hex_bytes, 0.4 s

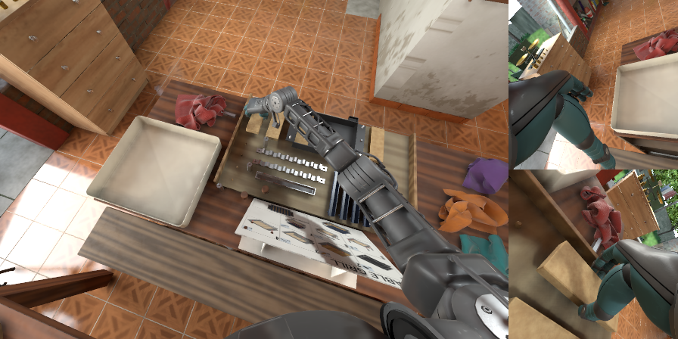R 15 677 533, 11 94 33, -95 0 30, 51, tips 16 14 124, 24 80 125, 7 80 125, -10 40 62. L -528 335 73, 0 100 0, 26 0 -97, 96, tips 15 12 123, 21 -106 124, 4 -106 125, -13 -107 122. Base. Head -15 68. Camera 1562, 0 93 37, 100 0 0

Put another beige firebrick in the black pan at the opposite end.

6E66864D88008008009F87F980D7F68008008008008008008008077E9800800800800800800000800800800800800800800800800800800800800800800800800
